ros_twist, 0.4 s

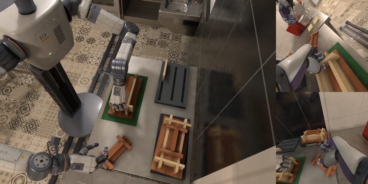R 590 -306 194, 0 77 -64, 100 0 0, 27, tips 15 25 124, 21 68 125, 4 68 125, -12 68 121, -28 70 109. L 510 -53 72, 12 7 -99, -23 97 4, 7, tips 15 -34 124, 21 -56 125, 4 -55 125, -13 -55 121, -27 -52 109. Base. Camera 812 -410 945, -25 46 -85, 88 48 1

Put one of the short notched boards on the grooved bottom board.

right_twist: {linear: {x: 0.000, y: 0.000, z: 0.000}, angular: {x: 0.00, y: 0.00, z: 0.00}}
right_gripper: {position: 0.028}
right_thumb: {thumb_x: 0.000, thumb_y: 0.000, thumb_z: 0.000}
right_index: {index_x: 0.000, index_y: 0.000, index_z: 0.000}
right_middle: {middle_x: 0.000, middle_y: 0.000, middle_z: 0.000}
right_ring: {ring_x: 0.000, ring_y: 0.000, ring_z: 0.000}
right_little: {little_x: 0.000, little_y: 0.000, little_z: 0.000}
left_twist: {linear: {x: 0.000, y: 0.000, z: -0.014}, angular: {x: 0.00, y: 0.00, z: 0.00}}
left_gripper: {position: 0.000}
left_thumb: {thumb_x: 0.001, thumb_y: -0.002, thumb_z: -0.003}
left_index: {index_x: 0.000, index_y: 0.000, index_z: 0.000}
left_middle: {middle_x: 0.000, middle_y: 0.000, middle_z: 0.000}
left_ring: {ring_x: 0.000, ring_y: -0.001, ring_z: 0.003}
left_little: {little_x: 0.000, little_y: 0.000, little_z: 0.000}
cmd_vel: {linear: {x: 0.000, y: 0.000}, angular: {z: 0.000}}
